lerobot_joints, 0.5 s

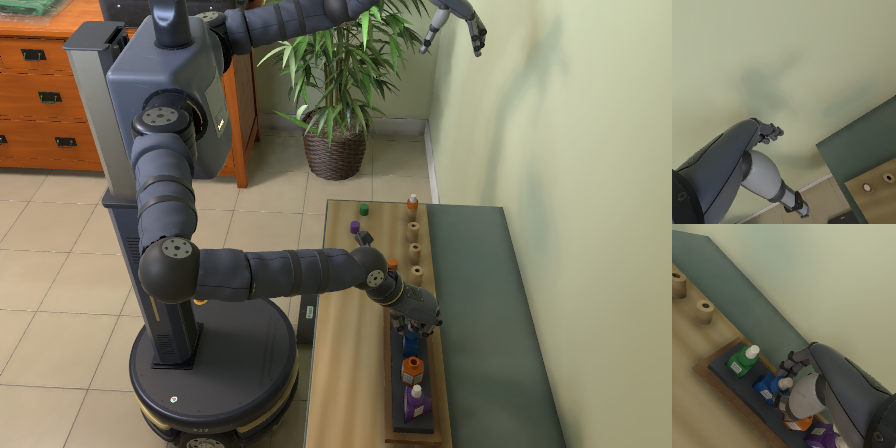R joints 88 77 -105 100 73 -39 20, 540 -413 105, 0 -2 -100, 98 19 -1, 20, tips 14 30 124, 24 65 125, 6 64 125, -10 43 56, -22 42 51. L joints 98 15 -55 75 55 -106 46, 625 76 450, 0 0 -100, -100 0 0, 96, tips 15 12 123, 21 -106 124, 4 -106 125, -13 -107 122, -28 -104 102. Torso joints 695. Base. Camera 399 -1105 985, -1 75 -66, 100 3 2
{"right_j1.pos": 88.2, "right_j2.pos": 77.4, "right_j3.pos": -104.6, "right_j4.pos": 100.3, "right_j5.pos": 73.5, "right_j6.pos": -39.0, "right_j7.pos": 20.0, "right_grip.pos": 21, "right_thumb_x.pos": 14.2, "right_thumb_y.pos": 30.0, "right_thumb_z.pos": 123.7, "right_index_x.pos": 23.7, "right_index_y.pos": 65.1, "right_index_z.pos": 125.0, "right_middle_x.pos": 5.8, "right_middle_y.pos": 64.4, "right_middle_z.pos": 125.3, "right_ring_x.pos": -10.5, "right_ring_y.pos": 43.2, "right_ring_z.pos": 55.7, "right_little_x.pos": -22.0, "right_little_y.pos": 41.6, "right_little_z.pos": 51.0, "left_j1.pos": 98.4, "left_j2.pos": 15.4, "left_j3.pos": -54.9, "left_j4.pos": 75.0, "left_j5.pos": 55.3, "left_j6.pos": -105.6, "left_j7.pos": 46.1, "left_grip.pos": 100, "left_thumb_x.pos": 15.1, "left_thumb_y.pos": 12.0, "left_thumb_z.pos": 123.1, "left_index_x.pos": 21.1, "left_index_y.pos": -105.7, "left_index_z.pos": 124.2, "left_middle_x.pos": 4.0, "left_middle_y.pos": -106.2, "left_middle_z.pos": 125.3, "left_ring_x.pos": -12.5, "left_ring_y.pos": -106.9, "left_ring_z.pos": 121.5, "left_little_x.pos": -28.1, "left_little_y.pos": -104.4, "left_little_z.pos": 102.2, "t1.pos": 695.5, "forward.pos": 0.0, "left.pos": 0.0, "turn_left.pos": 0.0}

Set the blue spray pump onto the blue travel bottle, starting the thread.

{"right_j1.pos": 85.2, "right_j2.pos": 70.1, "right_j3.pos": -101.4, "right_j4.pos": 106.7, "right_j5.pos": 45.6, "right_j6.pos": -68.7, "right_j7.pos": 84.8, "right_grip.pos": 5, "right_thumb_x.pos": 16.7, "right_thumb_y.pos": 43.0, "right_thumb_z.pos": 120.2, "right_index_x.pos": 22.7, "right_index_y.pos": 59.2, "right_index_z.pos": 123.4, "right_middle_x.pos": 5.8, "right_middle_y.pos": 58.7, "right_middle_z.pos": 123.5, "right_ring_x.pos": -10.2, "right_ring_y.pos": 42.9, "right_ring_z.pos": 55.6, "right_little_x.pos": -21.4, "right_little_y.pos": 41.1, "right_little_z.pos": 51.9, "left_j1.pos": 98.6, "left_j2.pos": 15.3, "left_j3.pos": -54.9, "left_j4.pos": 74.7, "left_j5.pos": 55.3, "left_j6.pos": -105.6, "left_j7.pos": 45.9, "left_grip.pos": 100, "left_thumb_x.pos": 15.1, "left_thumb_y.pos": 12.0, "left_thumb_z.pos": 123.1, "left_index_x.pos": 21.1, "left_index_y.pos": -105.7, "left_index_z.pos": 124.2, "left_middle_x.pos": 4.0, "left_middle_y.pos": -106.2, "left_middle_z.pos": 125.3, "left_ring_x.pos": -12.5, "left_ring_y.pos": -106.9, "left_ring_z.pos": 121.5, "left_little_x.pos": -28.1, "left_little_y.pos": -104.4, "left_little_z.pos": 102.2, "t1.pos": 694.3, "forward.pos": 0.0, "left.pos": 0.0, "turn_left.pos": 0.0}
